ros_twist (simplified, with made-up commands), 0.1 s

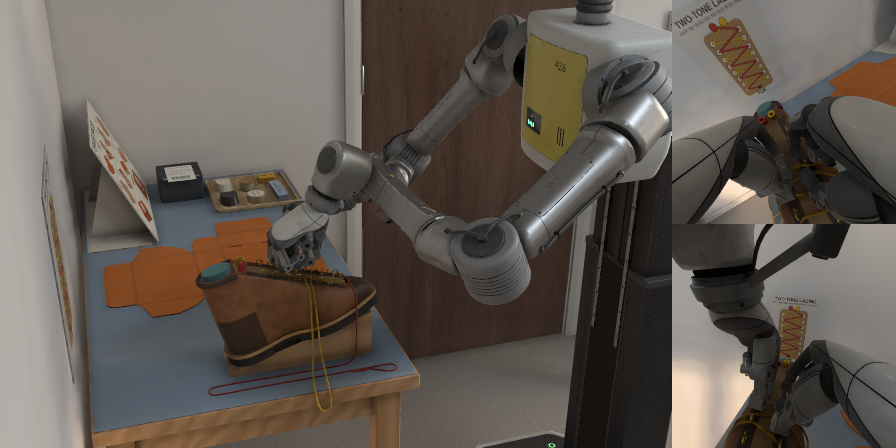R 628 -17 207, 41 50 -76, 91 -13 40, 4, tips 17 36 122, 18 65 124, 7 47 80, -11 44 71. L 634 10 193, -13 -13 -98, -99 1 13, 0, tips 19 -44 122, 20 -57 124, 7 -49 68, -11 -46 61. Base. Camera 941 1406 935, -24 -88 -41, -96 27 -2

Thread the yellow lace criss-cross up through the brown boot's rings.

right_twist: {linear: {x: 0.002, y: 0.002, z: 0.004}, angular: {x: 0.06, y: -0.05, z: 0.02}}
right_gripper: {position: 0.004}
right_thumb: {thumb_x: 0.000, thumb_y: 0.000, thumb_z: 0.000}
right_index: {index_x: 0.000, index_y: 0.000, index_z: 0.000}
right_middle: {middle_x: 0.000, middle_y: 0.000, middle_z: 0.000}
right_ring: {ring_x: 0.000, ring_y: 0.000, ring_z: 0.000}
left_twist: {linear: {x: 0.004, y: 0.021, z: 0.015}, angular: {x: 0.06, y: 0.18, z: 0.00}}
left_gripper: {position: 0.000}
left_thumb: {thumb_x: 0.010, thumb_y: -0.010, thumb_z: 0.000}
left_index: {index_x: 0.009, index_y: 0.010, index_z: -0.010}
left_middle: {middle_x: 0.000, middle_y: 0.000, middle_z: 0.000}
left_ring: {ring_x: 0.000, ring_y: 0.000, ring_z: 0.000}
cmd_vel: {linear: {x: 0.000, y: 0.000}, angular: {z: 0.00}}
